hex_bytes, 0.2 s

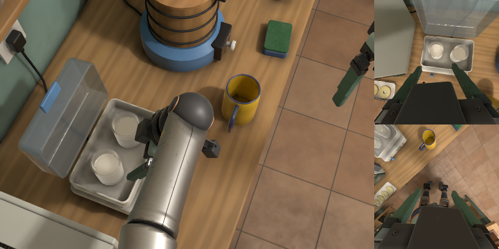R 275 593 330, 0 100 0, 92 0 40, 80. L -91 802 299, -43 90 6, 16 1 99, 80. Camera 1001, 0 91 41, 100 0 0

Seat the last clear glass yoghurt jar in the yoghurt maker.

800800800800800800000764801701800800800000
